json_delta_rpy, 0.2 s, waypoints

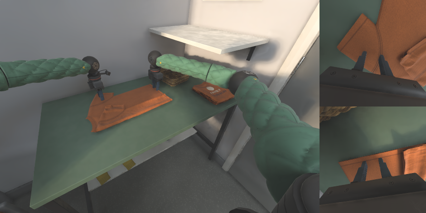R 929 -299 28, 0 0 -100, -97 -26 0, 34. L 932 68 33, -2 0 -100, -96 -26 2, 36. Base. Head -21 38. Camera 146 -33 510, 73 -28 -62, -35 -94 0

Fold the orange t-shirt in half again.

{"right": {"position": {"x": 41.6, "y": 11.0, "z": 0.0}, "rotation": {"roll": -0.1, "pitch": 0.2, "yaw": 0.1}, "grip": 0.36}, "left": {"position": {"x": 35.1, "y": 8.1, "z": 0.0}, "rotation": {"roll": -0.5, "pitch": 1.9, "yaw": 0.0}}, "base": {"forward": 0.2, "left": 0.1, "turn_left": 0.0}}
